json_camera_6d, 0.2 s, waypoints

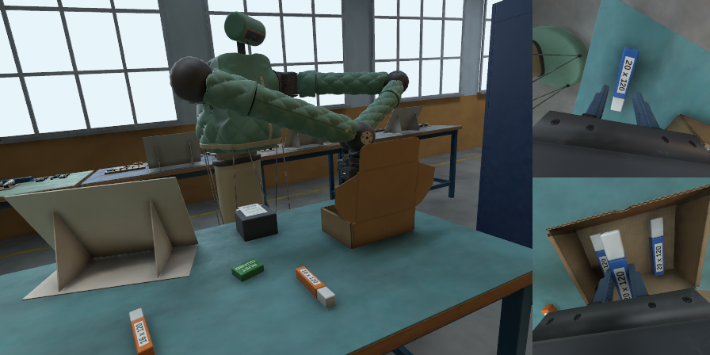R 297 81 887, 10 97 22, 93 -17 33, 25. L 357 47 1185, 10 97 22, 52 14 -84, 43. Base. Camera 1203, -10 -97 -22
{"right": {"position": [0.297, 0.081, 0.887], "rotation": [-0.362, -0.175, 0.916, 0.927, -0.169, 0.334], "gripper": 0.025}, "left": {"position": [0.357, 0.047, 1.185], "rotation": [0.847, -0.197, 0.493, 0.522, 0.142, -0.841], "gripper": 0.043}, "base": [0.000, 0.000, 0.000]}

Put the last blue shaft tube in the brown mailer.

{"right": {"position": [0.302, 0.113, 0.895], "rotation": [-0.353, -0.176, 0.919, 0.930, -0.168, 0.326], "gripper": 0.000}, "left": {"position": [0.365, 0.071, 1.192], "rotation": [0.854, -0.194, 0.483, 0.512, 0.143, -0.847], "gripper": 0.043}, "base": [0.000, 0.000, -0.001]}
